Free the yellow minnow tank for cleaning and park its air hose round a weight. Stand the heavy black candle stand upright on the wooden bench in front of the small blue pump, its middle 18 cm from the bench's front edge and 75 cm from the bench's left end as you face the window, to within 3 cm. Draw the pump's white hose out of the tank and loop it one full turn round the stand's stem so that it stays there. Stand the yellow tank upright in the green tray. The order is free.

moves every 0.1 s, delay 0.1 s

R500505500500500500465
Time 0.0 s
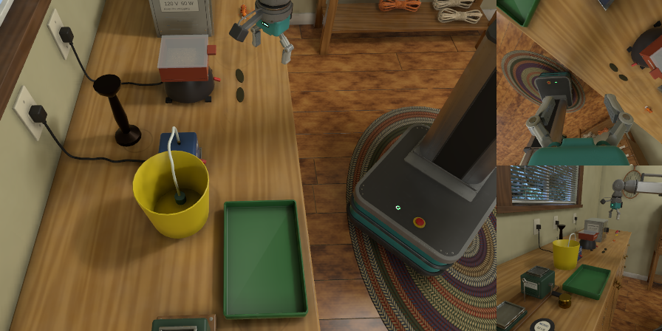C556 R512639413500600500427501568070e536591420

R499505499500501501500
R497505497500502502500
R495505493499505503500
R492504489498507505500
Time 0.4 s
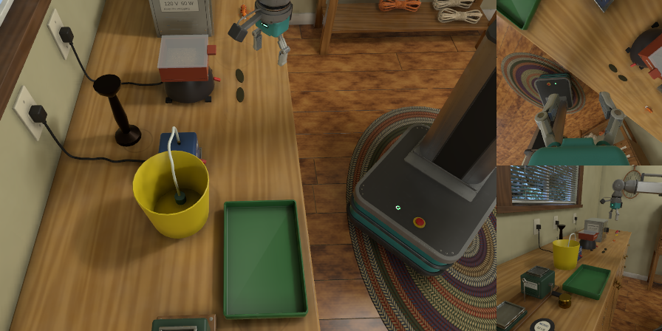C556 R511639412498600500428499570054e536591419

R488504484498510508500
R485503480498513509500
R482502476497516511500
R479501473497518513500
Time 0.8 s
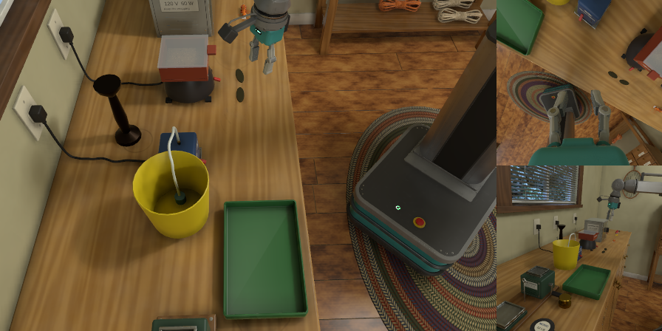C556 R506638405487599498442494581035e536591414

R478499472497519514500
R478498471497519515500
R478496471498519515500
R478495471498518515500
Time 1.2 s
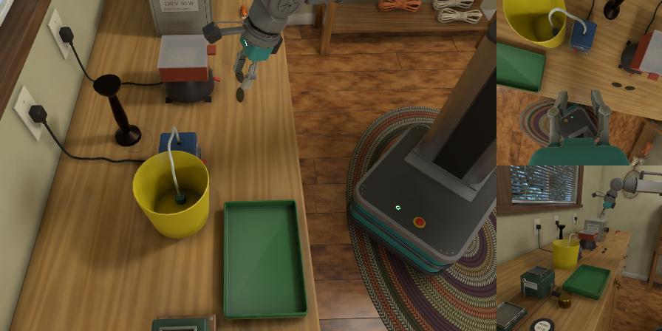C556 R496636392466594500469488594035e536591403

R478494471497518515500
R478493472498519515500
R479491471498518515500
R478490471498518516500
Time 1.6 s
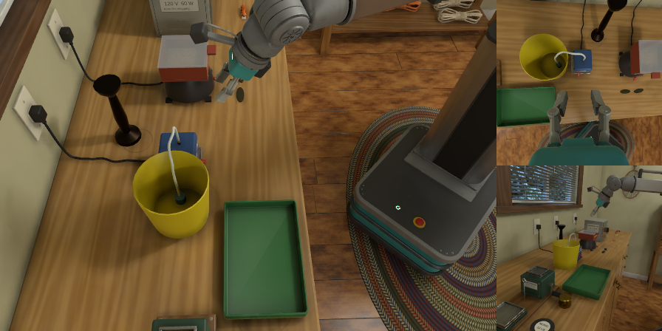C556 R487631380447584510499488599035e535591388

R478489472499518516500
R478489472499517516500
R480489473499516515500
R482490476500514514500
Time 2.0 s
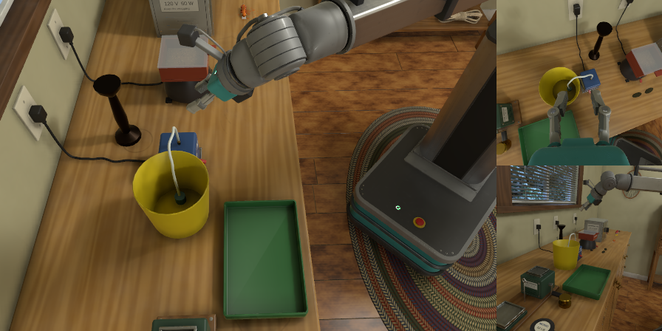C556 R477624367434571524528493596035e531591370

R485491480500512512500
R488493485500509509500
R492496489500506506500
R495499493500504505500
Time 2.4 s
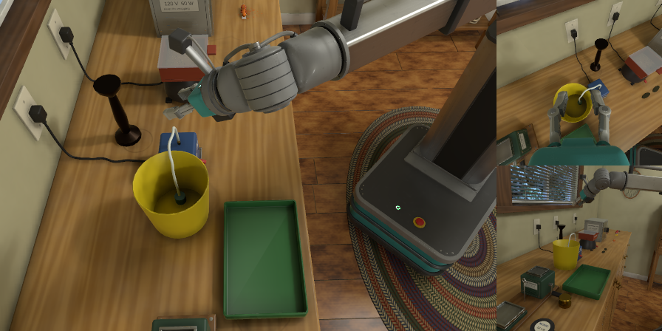C556 R471619359428560535543499590035e527591356

R497502497501503503500
R499503499
R500504500500500500500
hold
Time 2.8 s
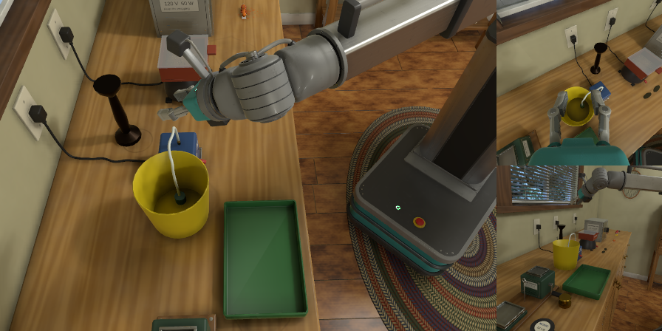C556 R470618357428557538547500588035e526591352

hold
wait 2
R500507500
R500512500e500508500
R500519500e500514500
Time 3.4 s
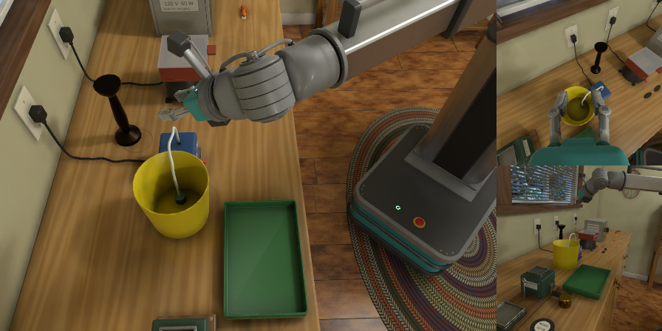C556 R470619357428558538547500589035e526592353

R500524500e500519500
R500528500e500521501
R500532500e499522501
R500533500e498522501
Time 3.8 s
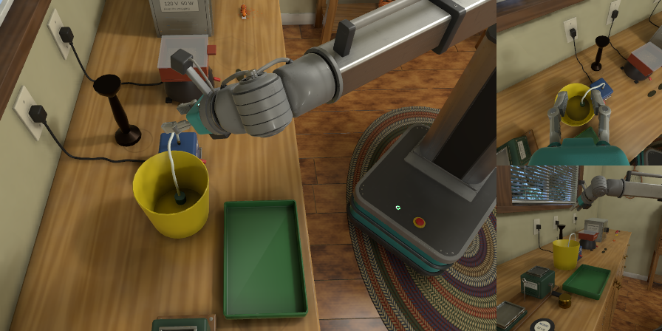C556 R470628357428558538547500589035e526599353

R500532500e499522501
R500530500e500522501
R500529501e500522501
R500530500e500522501
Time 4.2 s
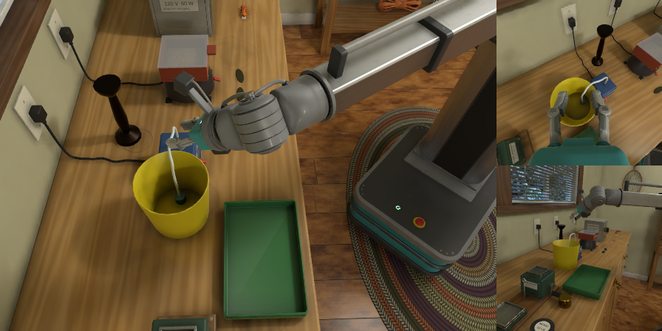C556 R470637357429559537547500589035e525609353

R501530500e500522500
R501530500e500522500
R500531500e500522501
R500530500e500522500
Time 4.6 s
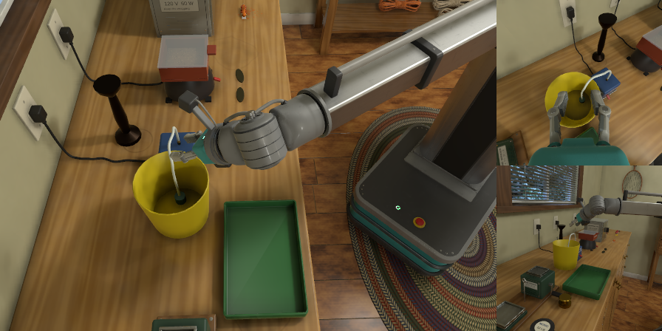C556 R470648357428559537547500589035e526619353

R500530500e500522500
R500529500e500522500
R500530500e500522500
R500530500e500522501
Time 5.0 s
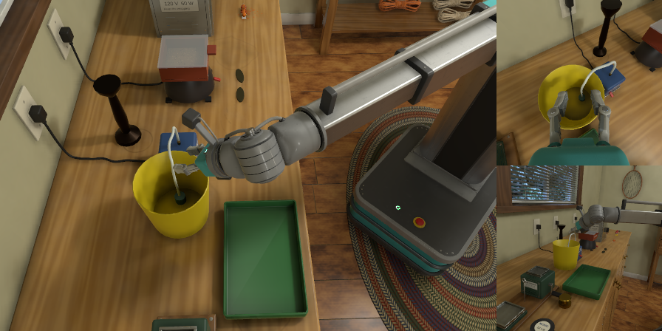C556 R470658357428559537547500589035e526629353

R500530500e500522501
R500527500e501522500
R500522500e502521500
R501516500e502513500
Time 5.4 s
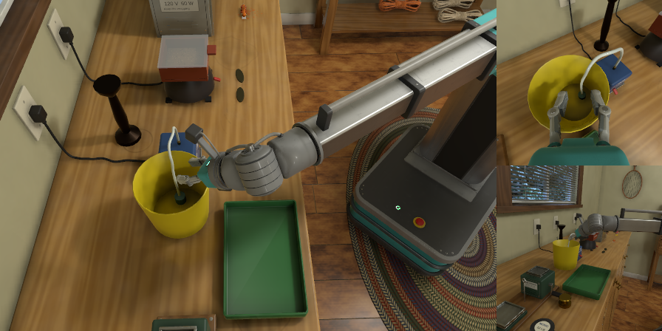C556 R470668357428558538547500589035e526639353

hold
hold
hold
hold
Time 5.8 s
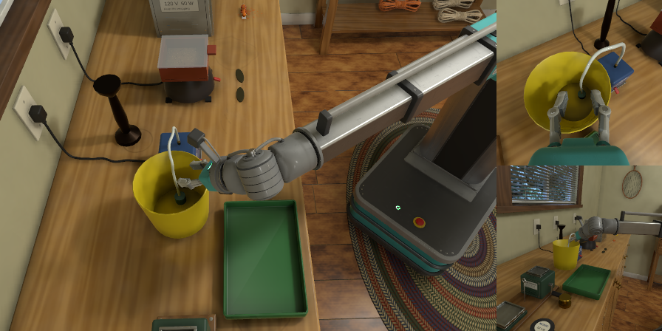C556 R470669357428558538547500589035e526643353

R497506502500500499500
R494509504499500498500
R491512507497500496500
R490515508496500493500
R489518508495500490500
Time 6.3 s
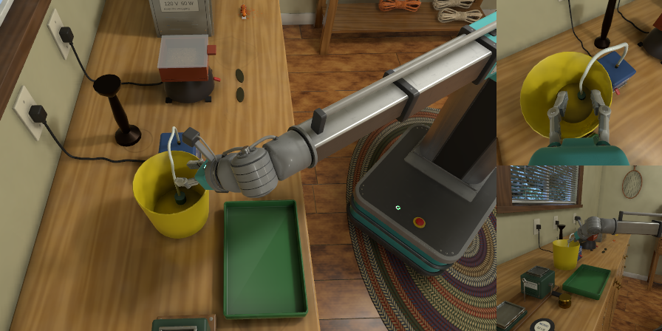C556 R468671359430561537547500589035e523643354

R488521507494500488500
R489522507493500488500
R490521506493500488500
R491518505494500490500
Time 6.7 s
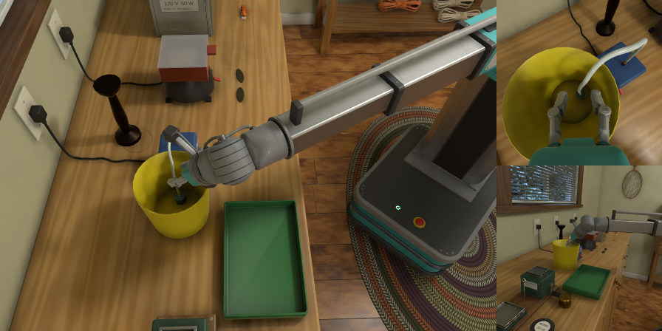C556 R463678362441574531547500588035e513642359

R491515505496500492500
R494511504497500494500
R496508503
R498506502499500499500
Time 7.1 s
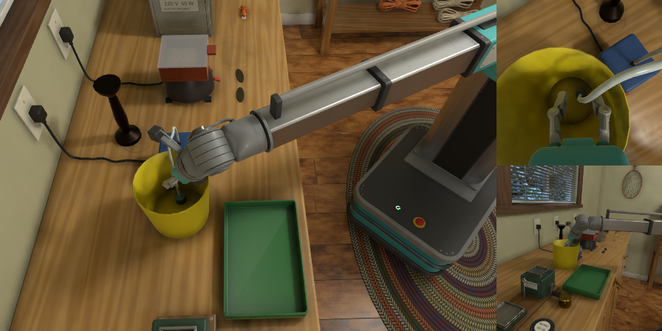C556 R459682364451583526547500589035e505643363

hold
hold
R500504500500500500465
hold
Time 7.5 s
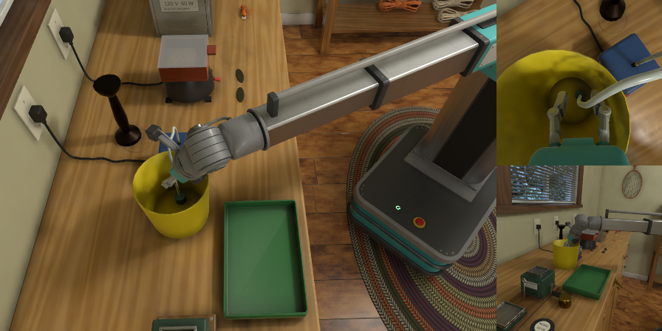C556 R459682364452584525546501589035e504643364

hold
hold
hold
hold
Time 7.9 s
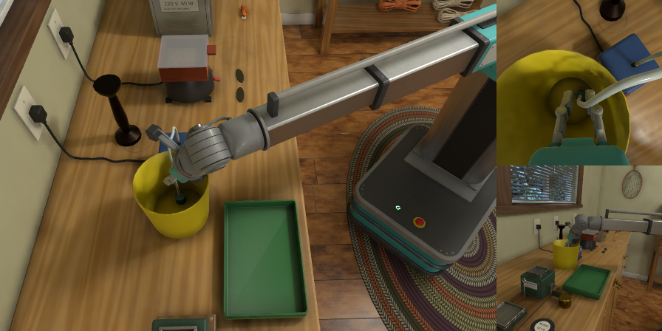C556 R459682364452584525547501589014e504643364

hold
hold
hold
hold
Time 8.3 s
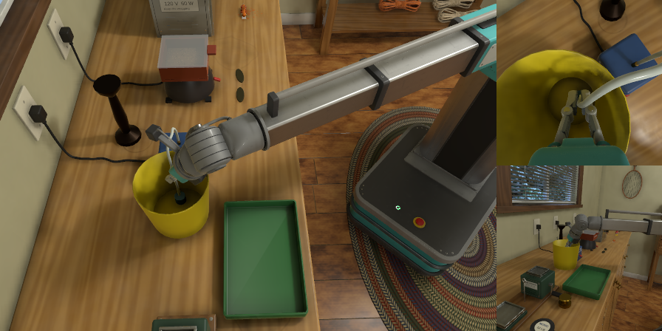C556 R459682364452584525547501589005e504643364

R500504505
R500504511
R500505513
R500505511
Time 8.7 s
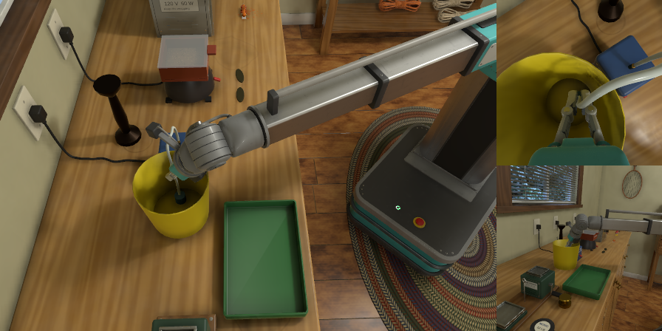C556 R459682367452584525547501588005e504642366

R500505507
hold
hold
hold
